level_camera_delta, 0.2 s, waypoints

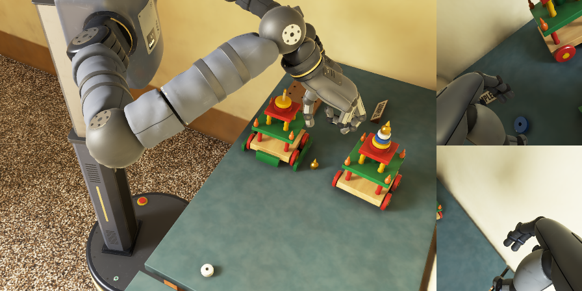R 206 565 616, 0 100 0, 99 0 -15, 48, tips 15 16 124, 23 78 125, 6 79 125, -10 40 66, -21 39 59. L 367 949 1176, 2 100 -2, -92 3 40, 58, tips 15 -10 124, 24 -83 125, 6 -84 125, -10 -40 66, -21 -39 60. Base. Camera 1101, 0 71 70, 100 0 0

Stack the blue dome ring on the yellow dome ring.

R500500500500500500501t500500500i500500500m500499500r500501500l501500500 L528542517501488499501t500500500i500500500m500500500r500500500l500500500 B500500500
